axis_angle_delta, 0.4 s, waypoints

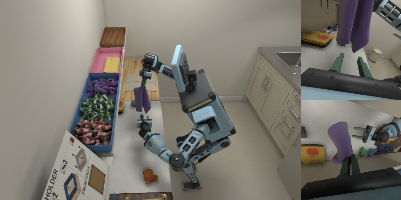R 496 -59 390, 25 37 -90, -40 88 25, 6. L 487 47 169, -1 -97 -25, -100 1 1, 42. Base. Camera 524 1316 1348, -5 -78 -62, -100 5 2

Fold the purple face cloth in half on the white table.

right position: 0.0 0.0 0.0; rotation: -0.23 -0.40 0.89 0.1; gripper: 0.6
left position: -0.3 -0.3 -0.3; rotation: -1.00 0.03 0.00 1.1
base: 0.0 0.0 0.0
